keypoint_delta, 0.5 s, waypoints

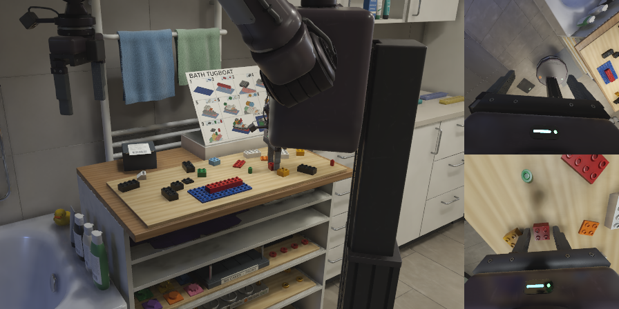R 161 585 1484, 0 100 0, -30 0 95, 46. L -277 193 805, 0 100 0, 21 0 98, 110. Base. Camera 618, 0 35 94, 100 -1 0

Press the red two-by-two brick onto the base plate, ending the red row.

R500500500488500538511500461 L500500500 B500500500
